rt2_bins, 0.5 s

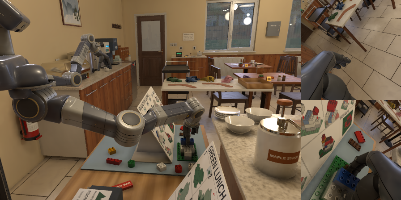R 674 -303 71, 0 0 -100, 69 73 0, 34, tips 14 22 124, 24 70 125, 7 71 125, -10 43 56, -22 42 51. L 620 470 357, 0 0 -100, -94 -34 0, 96, tips 15 12 123, 21 -106 124, 4 -106 125, -13 -107 122, -28 -104 102. Base. Camera 15 -914 548, 56 77 -29, 80 -60 -3

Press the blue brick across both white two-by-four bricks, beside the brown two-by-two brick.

0 128 128 133 128 128 128 221 129 136 128 128 122 128 128 122 128 128 125 136 129 126 135 128 128 128 128 128 128 0 128 128 128 128 128 128 128 128 128 128 128 128 128 128 128 128 128 128
